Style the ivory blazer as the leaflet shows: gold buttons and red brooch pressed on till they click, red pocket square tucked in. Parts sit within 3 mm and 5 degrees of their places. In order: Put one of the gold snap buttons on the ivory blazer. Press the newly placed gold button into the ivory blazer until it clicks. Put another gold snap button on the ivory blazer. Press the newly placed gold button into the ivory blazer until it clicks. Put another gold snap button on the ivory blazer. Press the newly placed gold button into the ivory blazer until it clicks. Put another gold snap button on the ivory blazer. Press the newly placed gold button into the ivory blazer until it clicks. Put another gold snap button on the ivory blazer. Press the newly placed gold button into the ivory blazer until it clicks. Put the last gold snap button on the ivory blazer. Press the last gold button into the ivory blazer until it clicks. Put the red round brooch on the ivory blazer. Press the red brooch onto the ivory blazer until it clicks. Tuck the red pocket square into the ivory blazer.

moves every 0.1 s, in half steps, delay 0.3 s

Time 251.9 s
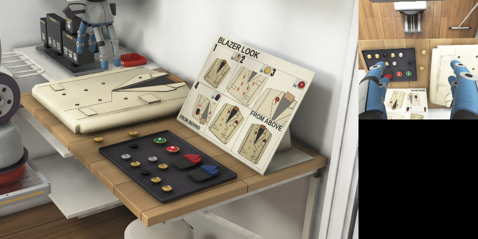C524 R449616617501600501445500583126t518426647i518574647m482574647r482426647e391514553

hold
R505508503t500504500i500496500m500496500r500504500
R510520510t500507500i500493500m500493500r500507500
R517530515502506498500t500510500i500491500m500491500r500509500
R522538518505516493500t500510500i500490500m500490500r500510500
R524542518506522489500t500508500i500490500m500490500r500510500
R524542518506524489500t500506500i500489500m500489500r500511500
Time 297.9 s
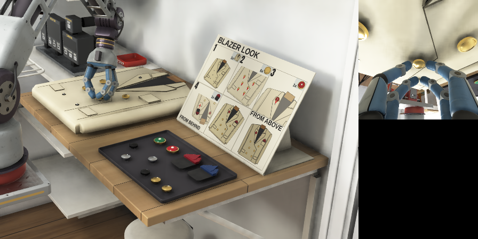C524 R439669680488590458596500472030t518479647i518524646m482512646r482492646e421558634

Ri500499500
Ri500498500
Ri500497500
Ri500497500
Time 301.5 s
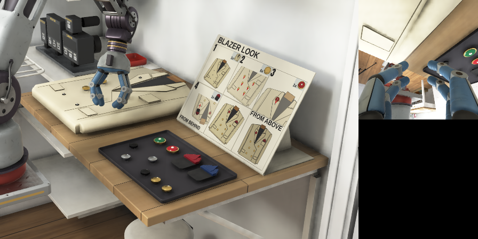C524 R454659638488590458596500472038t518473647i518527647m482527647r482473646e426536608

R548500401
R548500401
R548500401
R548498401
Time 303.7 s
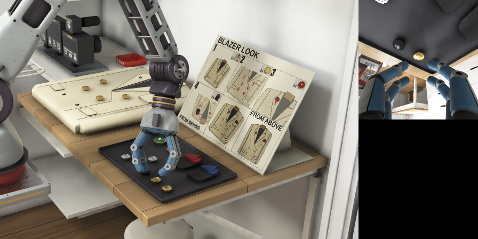C524 R489672564488590458596500472038t518473647i518527647m482527647r482473646e451535574

R500516500t500505500i500495500m500495500r500504500
R500508500t500505500i500495500m500495500r500504500
Rt500505500i500495500m500495500r500504500
Rt500501500m500495500r500504500
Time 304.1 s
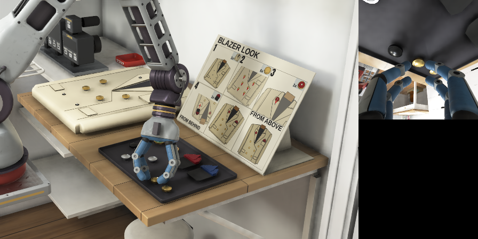C524 R489678564488590458596500472026t518479647i518522647m482522646r482478646e455539576

Ri500499499m500495500r500504500
Rm500495500r500504500
Ri500499500m500495500r500504500
Ri500500501m500495500r500504500
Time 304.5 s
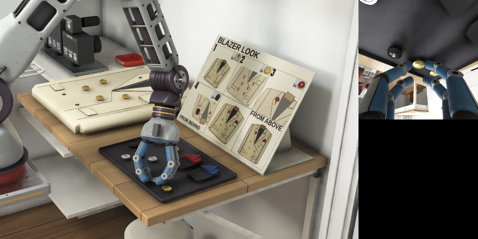C524 R490678564488590458596499472023t518482647i518520647m482516647r482482646e455539576

Rm500495500r500504500
Rm500495500r500505500
Rm500495500r500505500
Rr500505500
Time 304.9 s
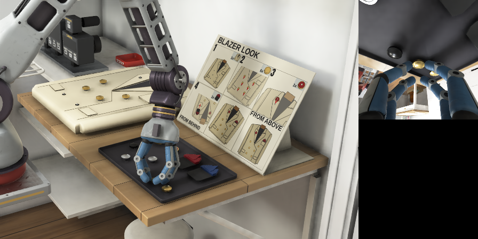C524 R490678564488590458596499472023t518482647i518521647m482510647r482487646e455539576

Rr500505500
Rt500506498i500493498m500493497r500506497
Rt500511496i500485495m500485492r500513493
Rt500515494i500479492m500479488r500518489
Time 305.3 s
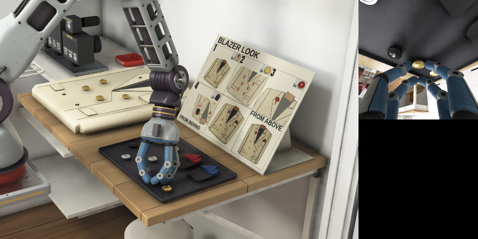C524 R490678564488590458596499472023t518482647i518521647m482506647r482492647e455539576

R498506500i500479492m500481489
Rm500481490
R498502500
R498488500r500518491
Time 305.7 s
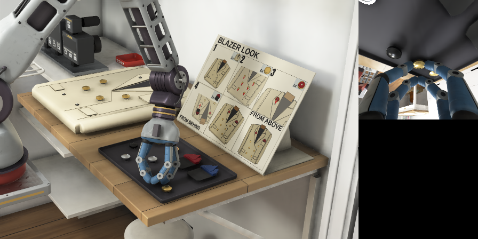C524 R490679564488590458596499472019t518484646i518520646m482504646r482494646e455539576

R498470500
R495438505t500509497i500485495m500487493r500512494
R489420516500498502500t500505498i500490497m500492496r500507497
R472428544500496502500
R455452572498496500500t500507497i500489497m500489495r500510496
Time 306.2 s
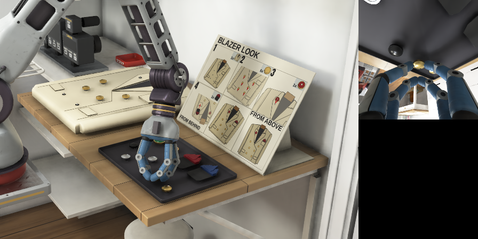C524 R489675564488590458596499472019t518484646i518519646m482504646r482494646e453537575

R444474588498496500500t500509497i500487496m500487494r500512495
R443488593t500511496i500485495m500485493r500514494
R441498593500498502500t500512496i500483494m500484492r500516493
R441500593502496502500t500513495i500481493m500482490r500518491
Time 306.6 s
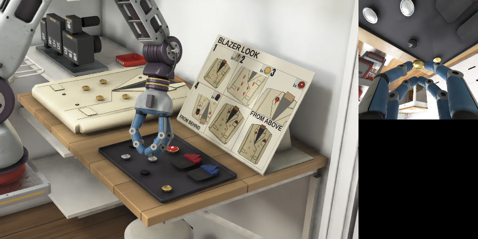C524 R483661573489590457597500474020t518483646i518519646m482505646r482493646e440529576

R441500593i500480492m500481489r500518490
R441500593500498500500t500513494
R441502595500496500500m500481490
R441502595
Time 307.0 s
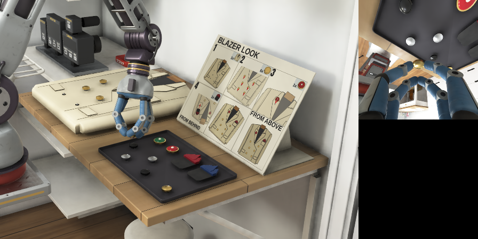C524 R471659594490590457597500477019t518484646i518519646m482504646r482493646e432528585

R441502595502498502500
R441502593500498502500
R441502593500496500500
R443502593
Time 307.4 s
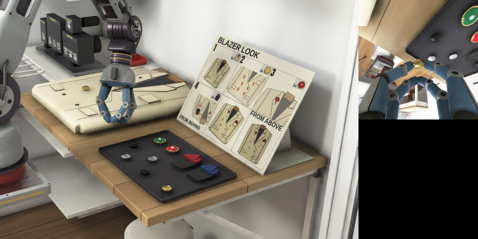C524 R458659614491590457598499480019t518484646i518519646m482504646r482494646e426530596

R441500593502498502500
R441500595502496502500
R441502593
R441502593500498500500
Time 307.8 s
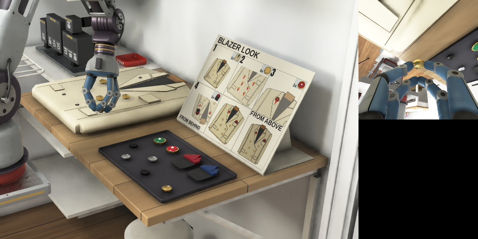C524 R445659635493590456598499482019t518484646i518519646m482504646r482494646e420533607

R443500593500496500500
R441502593t501511496i500483494m500484492r500515493
R441502593500498502500t501512495i500481492m500482490r500517491
R441502593500496502500t500513495i500480492m500481490r500518491
